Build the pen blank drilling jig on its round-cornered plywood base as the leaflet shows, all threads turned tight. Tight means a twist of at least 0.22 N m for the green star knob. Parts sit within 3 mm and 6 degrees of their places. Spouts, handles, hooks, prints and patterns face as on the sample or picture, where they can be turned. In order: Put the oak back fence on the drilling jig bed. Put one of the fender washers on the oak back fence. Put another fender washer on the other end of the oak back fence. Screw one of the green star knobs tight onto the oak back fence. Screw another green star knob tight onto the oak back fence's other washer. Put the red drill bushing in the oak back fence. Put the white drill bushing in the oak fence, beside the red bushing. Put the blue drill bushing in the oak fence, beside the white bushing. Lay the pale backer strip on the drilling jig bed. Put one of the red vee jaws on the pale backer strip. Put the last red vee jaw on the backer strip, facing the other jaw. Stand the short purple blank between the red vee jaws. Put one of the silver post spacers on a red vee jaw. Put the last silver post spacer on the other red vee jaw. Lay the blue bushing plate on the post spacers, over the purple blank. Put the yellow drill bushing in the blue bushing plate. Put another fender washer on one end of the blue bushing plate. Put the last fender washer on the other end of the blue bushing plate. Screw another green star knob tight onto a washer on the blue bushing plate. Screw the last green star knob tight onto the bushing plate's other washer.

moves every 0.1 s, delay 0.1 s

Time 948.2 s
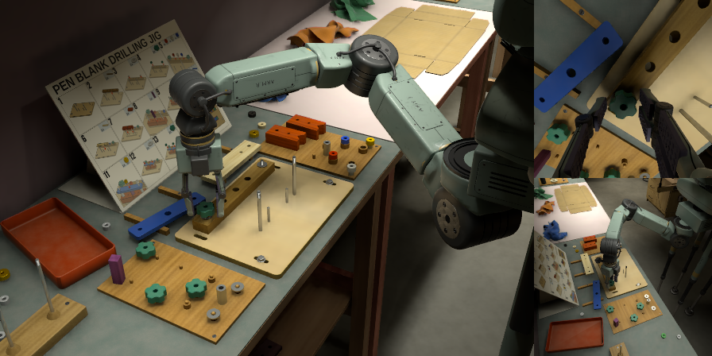C534 R466686508500600500599500512049e548631545

R500491498500497500500
R500483494500492500500
R499482483500478500500e492500496
R499487472500464500500e486505495
R499493466500456500500e482508493
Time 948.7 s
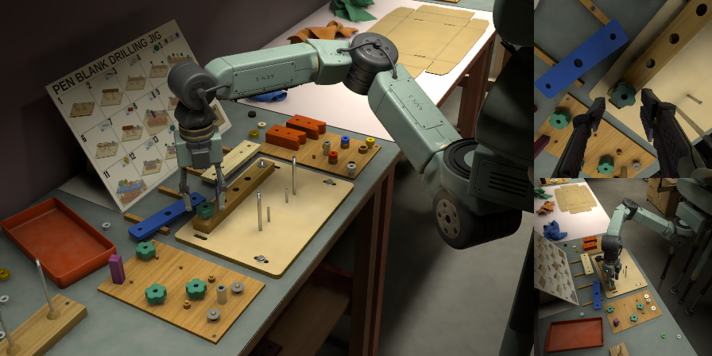C534 R466680505500600500596500526049e547630544

R500497465500454500500
R500500465500454500500
R500501464500453500500
R499500465500455500500
R499500465500454500500
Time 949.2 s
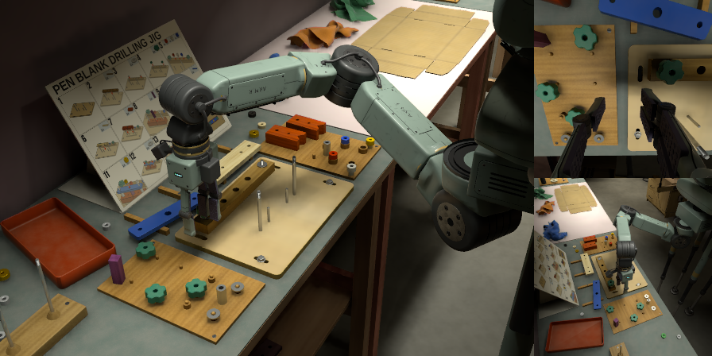C534 R466679486500600500543500590049e537634540

R500500465499454499500
R500501466499455499500
R499503467500456500500
R499505469500459501500e483505486
R500508475499468500500e490497489
